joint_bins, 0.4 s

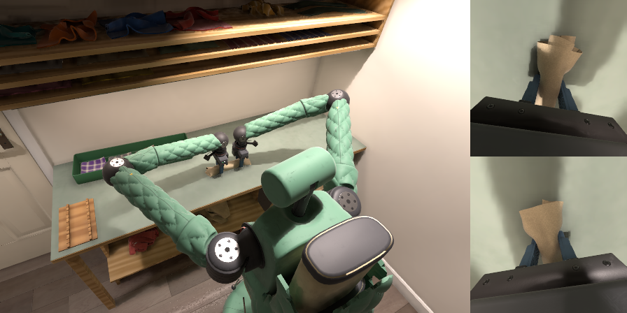R joints 115 38 -122 119 100 -67 -16, 659 -122 15, -1 0 -100, -100 1 1, 35. L joints 97 31 -100 114 92 -82 -8, 659 3 15, 0 1 -100, 100 -2 0, 34. Torso joints 455. Base. Camera -263 420 1045, 64 -36 -68, -45 -89 4

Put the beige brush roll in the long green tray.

128 128 128 128 128 127 128 68 128 128 128 128 128 128 128 66 128 128 128 128
